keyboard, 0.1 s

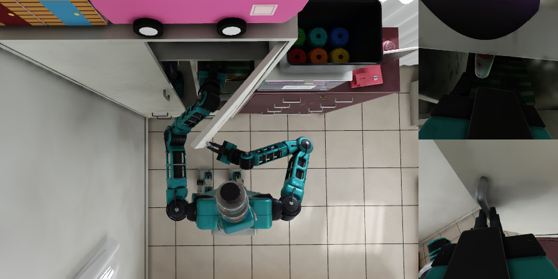R 15 1231 5, -72 61 31, 40 0 92, 12. L 26 963 339, 10 46 88, 99 0 -12, 62. Camera 2290, 0 100 3, 100 0 0

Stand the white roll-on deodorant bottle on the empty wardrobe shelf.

R> x11 L> a4 f1 w11 i1 q3
